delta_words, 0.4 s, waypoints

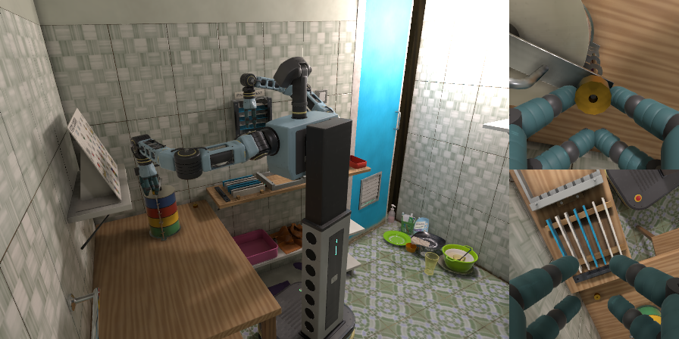R -37 367 1574, 0 100 -1, 8 -1 -100, 22, tips 19 -19 131, 19 19 131, -19 19 131, -19 -19 131. L -478 562 1210, 0 100 0, 59 0 -81, 21, tips 19 17 130, 19 -19 131, -19 -5 127, -19 6 127. Base. Camera 817, -2 37 93, 100 5 0

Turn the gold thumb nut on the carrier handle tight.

R right 0 tipaway 0 open 1t500499500i500500500m500499500r500500500 L right 2 near 2 ccw 6 close 12t500501500i500499500m500499500r500501500 B500500500
